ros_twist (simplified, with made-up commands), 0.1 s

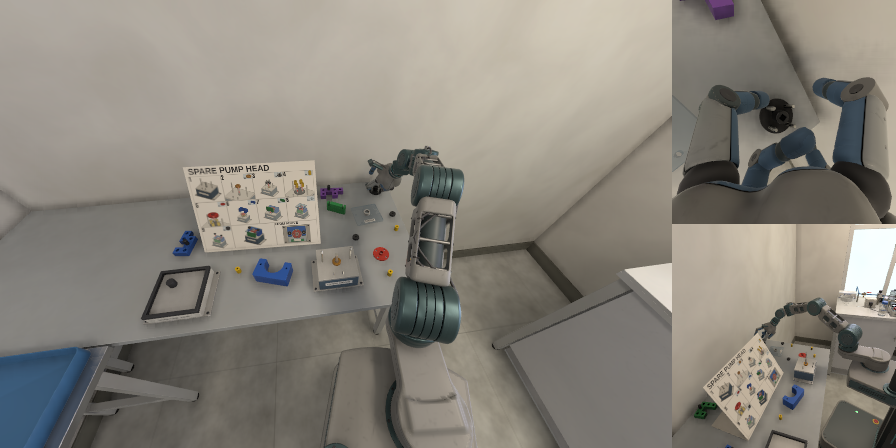R 835 158 902, 45 36 -82, 62 -78 0, 59, tips 0 -39 158, 62 0 158, 0 39 157, 23 0 98. Base. Head 12 49. Camera 17 179 1544, 65 13 -75, 20 -98 0

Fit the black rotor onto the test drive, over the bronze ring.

twist: {linear: {x: 0.012, y: -0.001, z: -0.023}, angular: {x: 0.00, y: 0.00, z: 0.00}}
gripper: {position: 0.059}
thumb: {thumb_x: 0.000, thumb_y: 0.000, thumb_z: 0.000}
index: {index_x: 0.000, index_y: 0.000, index_z: 0.000}
middle: {middle_x: 0.000, middle_y: 0.000, middle_z: 0.000}
ring: {ring_x: 0.000, ring_y: 0.000, ring_z: 0.000}
cmd_vel: {linear: {x: 0.000, y: 0.000}, angular: {z: 0.00}}
head: {pan: 0.00, tilt: 0.00}
